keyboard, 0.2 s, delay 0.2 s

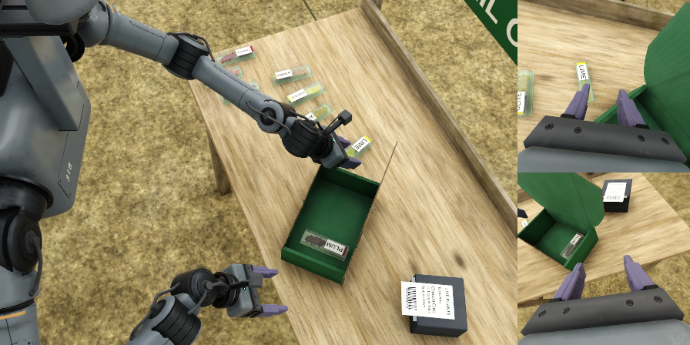R 11 1128 335, 72 67 17, 23 0 -97, 70. L 204 1184 701, 62 74 24, 36 0 -93, 50. Base. Camera 1289, -2 88 48, 100 2 0

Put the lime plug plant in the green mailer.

L> d5 f12 w19 q8
